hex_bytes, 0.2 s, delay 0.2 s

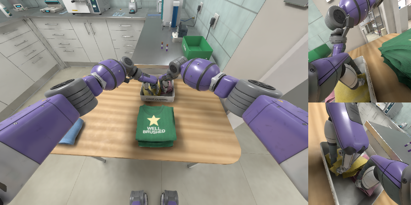R 65 477 480, 9 98 -15, -50 17 85, 0, tips 15 38 124, 16 56 126, 7 44 75, -10 40 66. L -1 455 432, 22 97 -14, -97 20 -10, 2, tips 17 -36 123, 16 -61 125, 7 -45 63, -10 -43 56. Base. Head 0 52. Camera 1311, 0 78 62, 100 0 0

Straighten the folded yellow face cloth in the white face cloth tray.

8087FD826800800800FFF80185E7DA80D7A97DA8008007D98007FF7DA800800800800800800FFF800800800800800800800800800800800800800800800800800
